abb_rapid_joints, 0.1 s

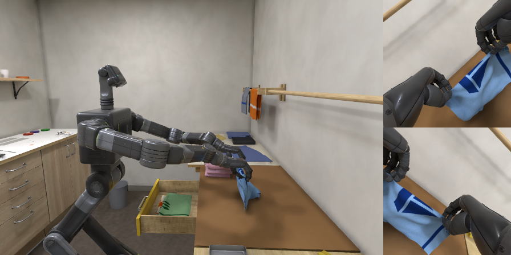R joints 84 27 -98 81 20 -49 83, 681 -96 961, 44 3 -90, 90 7 44, 0, tips 17 44 121, 21 58 125, 4 58 125, -13 53 122, -28 55 110. L joints 63 26 -64 79 24 -44 45, 682 82 962, 42 -12 -90, -86 26 -44, 0, tips 17 -44 122, 21 -59 125, 4 -57 125, -12 -53 122, -27 -55 109. Torso joints 321. Base. Camera 498 -1132 1390, -6 98 -18, 100 6 -1
T_ROB_R: MoveAbsJ [83.7,27.1,-98.1,80.8,19.9,-49.1,83.0], vmax, fine, tool0;
T_ROB_R: g_MoveTo 0.0;
T_ROB_R: Set_thumb [17.1,44.4,121.4];
T_ROB_R: Set_index [21.5,58.2,125.5];
T_ROB_R: Set_middle [4.0,58.2,124.8];
T_ROB_R: Set_ring [-12.6,53.2,121.5];
T_ROB_R: Set_little [-27.7,55.2,109.6];
T_ROB_L: MoveAbsJ [63.5,25.9,-64.4,78.7,23.8,-43.7,44.5], vmax, fine, tool0;
T_ROB_L: g_MoveTo 0.0;
T_ROB_L: Set_thumb [16.6,-44.1,121.9];
T_ROB_L: Set_index [21.2,-58.6,125.3];
T_ROB_L: Set_middle [4.0,-57.3,124.6];
T_ROB_L: Set_ring [-12.1,-52.8,122.0];
T_ROB_L: Set_little [-27.1,-55.0,109.1];
Set_torso [321.2];
Set_base [0.0,0.0,0.0];

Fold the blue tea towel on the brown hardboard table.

T_ROB_R: MoveAbsJ [81.4,28.9,-99.2,86.2,15.8,-52.5,87.4], vmax, fine, tool0;
T_ROB_R: Set_thumb [17.2,54.7,117.2];
T_ROB_R: Set_index [20.7,48.0,122.0];
T_ROB_R: Set_middle [4.3,53.7,122.8];
T_ROB_R: Set_ring [-12.6,53.1,121.6];
T_ROB_R: Set_little [-27.6,56.0,109.6];
T_ROB_L: MoveAbsJ [59.0,28.0,-64.0,84.4,19.4,-45.2,47.9], vmax, fine, tool0;
T_ROB_L: Set_thumb [17.4,-56.1,116.8];
T_ROB_L: Set_index [20.4,-47.8,121.2];
T_ROB_L: Set_middle [4.2,-52.8,122.6];
T_ROB_L: Set_ring [-12.1,-52.7,122.0];
T_ROB_L: Set_little [-27.2,-54.9,109.1];
Set_torso [322.6];
Set_base [0.1,-0.1,0.0];
